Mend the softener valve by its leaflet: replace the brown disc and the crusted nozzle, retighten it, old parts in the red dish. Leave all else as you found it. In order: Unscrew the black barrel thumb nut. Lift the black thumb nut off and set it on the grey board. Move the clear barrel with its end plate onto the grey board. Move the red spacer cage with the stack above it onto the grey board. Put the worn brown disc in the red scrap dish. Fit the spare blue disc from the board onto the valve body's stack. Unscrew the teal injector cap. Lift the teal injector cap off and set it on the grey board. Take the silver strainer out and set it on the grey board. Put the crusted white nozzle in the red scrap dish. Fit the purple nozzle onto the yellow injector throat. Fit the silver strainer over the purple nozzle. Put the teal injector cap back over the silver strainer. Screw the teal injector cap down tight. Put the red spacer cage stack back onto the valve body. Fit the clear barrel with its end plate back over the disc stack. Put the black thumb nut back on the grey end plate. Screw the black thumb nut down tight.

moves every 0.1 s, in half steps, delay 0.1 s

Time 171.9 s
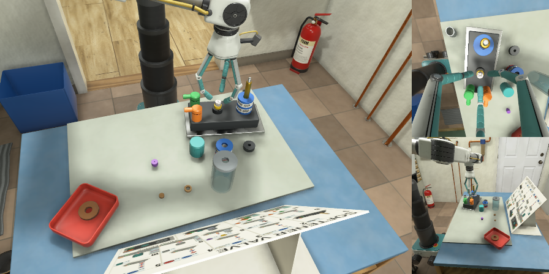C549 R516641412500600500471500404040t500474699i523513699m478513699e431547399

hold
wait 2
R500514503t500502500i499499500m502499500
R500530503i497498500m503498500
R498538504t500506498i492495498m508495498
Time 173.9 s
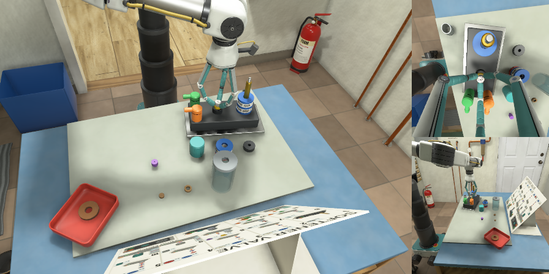C549 R516648412500600500471500404014t500487699i511507699m488507699e431551400

R501486501t500507498i492495497
R499468499i493495498m508496498
R488452487
R467448468
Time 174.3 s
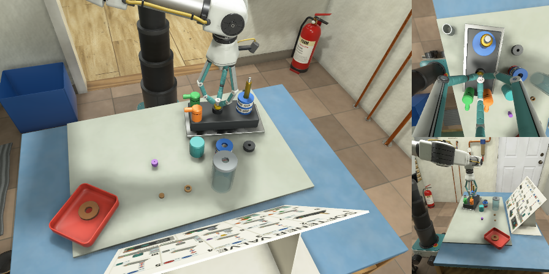C549 R515643411500600500471500404014t500488699i512507699m488507699e430549399

R443456444t500505499i494495498m507496498
R423468422t500504499i495496498m505497498
R412482410
R407492403
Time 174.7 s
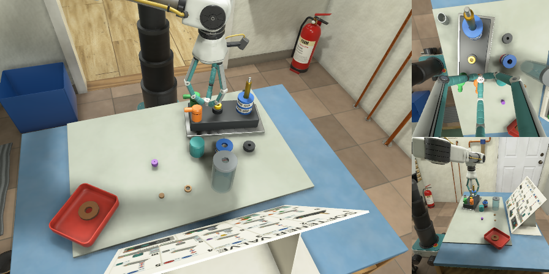C549 R504637399500600500471500404014t500487699i512507699m489507699e417544397

R406500402
R406504402499500501500
R406508404
R406512404
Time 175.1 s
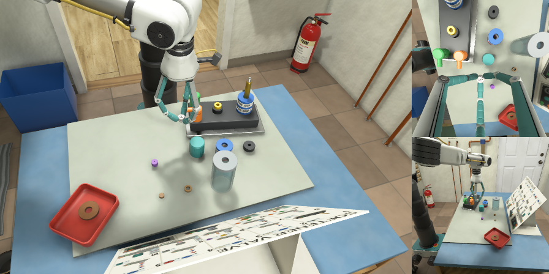C549 R485638379500600500471500404014t500487699i512507699m488507699e402544397

R406514404
R406516402
R407516403
R406518404e457504510
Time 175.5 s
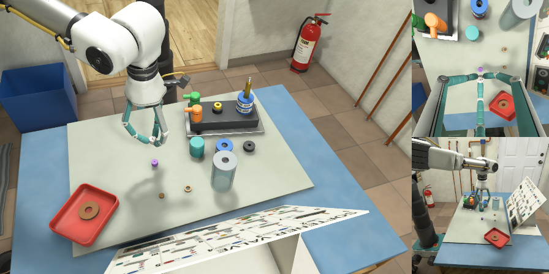C549 R470641363500600500471500404014t500487699i512507699m488507699e392545399

R406520404499498501500
R406522404
R406524404
R407524406
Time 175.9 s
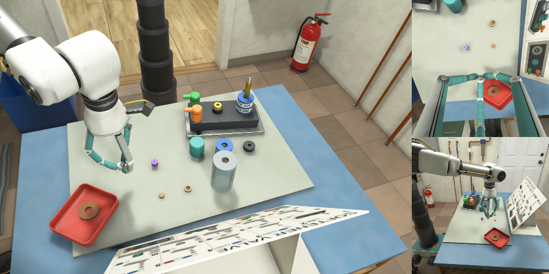C549 R454645346500600500472500404014t500487699i512507699m488507699e387547400

R410524409
R414524413
R425522425
R443518441
